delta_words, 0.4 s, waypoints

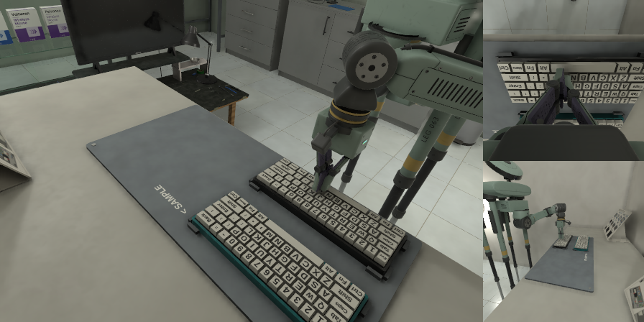R 198 380 426, 0 100 0, 71 0 -70, 0. Camera 440, 5 62 78, 100 -8 0

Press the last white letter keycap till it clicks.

R down 7 tipaway 0
